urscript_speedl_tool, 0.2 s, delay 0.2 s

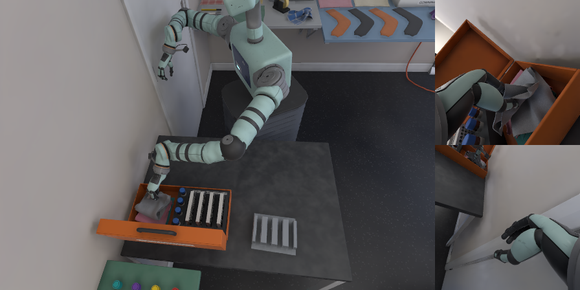R -312 788 1021, 0 100 0, -68 0 -74, 24, tips 13 21 105, 18 57 105, 4 58 105. L -332 938 438, -9 97 -23, 35 25 90, 0, tips 14 -30 106, 18 -42 105, 5 -39 106. Base. Camera 1010, -6 80 59, 100 8 0

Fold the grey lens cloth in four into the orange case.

speedl(in_tool([0.000, 0.000, 0.000, 0.00, 0.00, 0.00]), a=5) # right
rq_move(178) # right
set_thumb([0.000, 0.000, 0.000]) # right
set_index([0.000, 0.000, 0.000]) # right
set_middle([0.000, 0.000, 0.000]) # right
speedl(in_tool([-0.002, 0.011, 0.013, 0.05, 0.01, 0.03]), a=5) # left
rq_move(255) # left
set_thumb([0.000, 0.000, 0.000]) # left
set_index([0.000, 0.000, 0.000]) # left
set_middle([0.000, 0.000, 0.000]) # left
set_base([0.000, 0.000, 0.00])
